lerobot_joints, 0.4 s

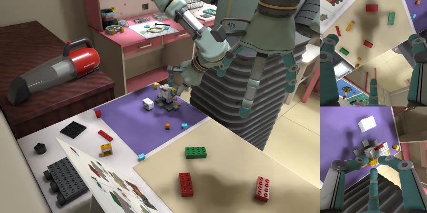R joints 104 -9 -118 105 -118 112 27, 380 -26 96, 15 -55 -82, -73 -63 28, 23, tips 0 -20 146, 17 10 146, -17 10 146. L joints 121 53 -100 96 -116 128 -92, 472 324 320, 0 0 -100, 0 -100 0, 142, tips 0 82 147, 71 -41 147, -71 -41 147. Torso joints 305. Base. Camera 859 543 577, -46 -64 -61, -82 57 2
{"right_j1.pos": 103.9, "right_j2.pos": -9.4, "right_j3.pos": -118.2, "right_j4.pos": 105.4, "right_j5.pos": -118.2, "right_j6.pos": 112.5, "right_j7.pos": 26.9, "right_grip.pos": 16, "right_thumb_x.pos": 0.0, "right_thumb_y.pos": -20.4, "right_thumb_z.pos": 146.4, "right_index_x.pos": 16.8, "right_index_y.pos": 9.6, "right_index_z.pos": 146.4, "right_middle_x.pos": -16.6, "right_middle_y.pos": 10.0, "right_middle_z.pos": 146.4, "left_j1.pos": 121.1, "left_j2.pos": 52.6, "left_j3.pos": -100.2, "left_j4.pos": 96.1, "left_j5.pos": -115.8, "left_j6.pos": 128.3, "left_j7.pos": -91.9, "left_grip.pos": 100, "left_thumb_x.pos": 0.0, "left_thumb_y.pos": 82.0, "left_thumb_z.pos": 146.6, "left_index_x.pos": 71.1, "left_index_y.pos": -41.0, "left_index_z.pos": 146.5, "left_middle_x.pos": -71.1, "left_middle_y.pos": -41.0, "left_middle_z.pos": 146.5, "t1.pos": 304.9, "forward.pos": 0.0, "left.pos": 0.0, "turn_left.pos": 0.0}

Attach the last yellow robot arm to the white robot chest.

{"right_j1.pos": 107.0, "right_j2.pos": 4.6, "right_j3.pos": -113.4, "right_j4.pos": 113.9, "right_j5.pos": -112.5, "right_j6.pos": 104.6, "right_j7.pos": 5.8, "right_grip.pos": 20, "right_thumb_x.pos": 0.0, "right_thumb_y.pos": -22.6, "right_thumb_z.pos": 147.2, "right_index_x.pos": 18.9, "right_index_y.pos": 10.7, "right_index_z.pos": 146.6, "right_middle_x.pos": -19.5, "right_middle_y.pos": 10.9, "right_middle_z.pos": 146.9, "left_j1.pos": 121.0, "left_j2.pos": 52.5, "left_j3.pos": -100.1, "left_j4.pos": 96.1, "left_j5.pos": -115.8, "left_j6.pos": 128.3, "left_j7.pos": -91.8, "left_grip.pos": 100, "left_thumb_x.pos": 0.0, "left_thumb_y.pos": 82.0, "left_thumb_z.pos": 146.6, "left_index_x.pos": 71.1, "left_index_y.pos": -41.0, "left_index_z.pos": 146.5, "left_middle_x.pos": -71.1, "left_middle_y.pos": -41.0, "left_middle_z.pos": 146.5, "t1.pos": 305.1, "forward.pos": -0.1, "left.pos": 0.1, "turn_left.pos": 0.0}
